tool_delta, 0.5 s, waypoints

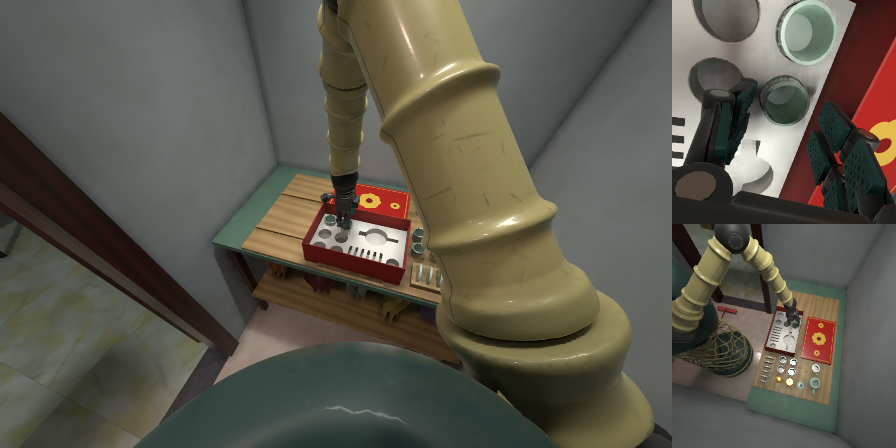R 40 619 620, 7 98 19, 30 -20 93, 59. Base. Head -14 47. Camera 733, 0 73 69, 100 0 0

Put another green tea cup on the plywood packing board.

R499501533500500500500 B500500500 E501500
